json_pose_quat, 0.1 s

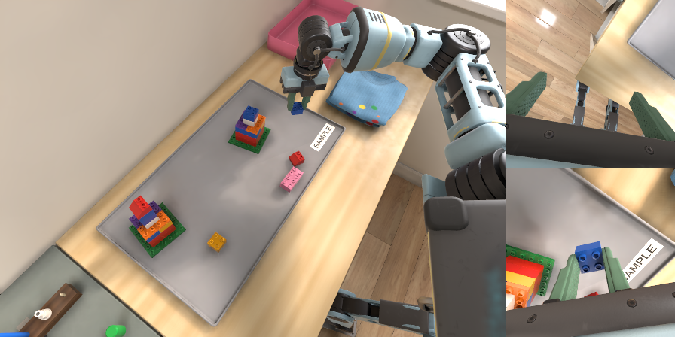R 401 -541 859, 0 -1 -100, -91 -40 0, 30. L 415 133 1024, 0 0 -100, 0 -100 0, 110. Base. Camera 415 27 1431, 9 -50 -86, -97 -24 4
{"right": {"position": [0.401, -0.541, 0.859], "rotation": [0.001, 0.838, -0.546, 0.004], "gripper": 0.030}, "left": {"position": [0.415, 0.133, 1.024], "rotation": [0.000, -1.000, 0.000, 0.000], "gripper": 0.110}, "base": [0.000, 0.000, 0.000]}

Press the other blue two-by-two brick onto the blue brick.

{"right": {"position": [0.431, -0.517, 0.892], "rotation": [0.002, 0.793, -0.609, 0.004], "gripper": 0.020}, "left": {"position": [0.416, 0.133, 1.024]}}
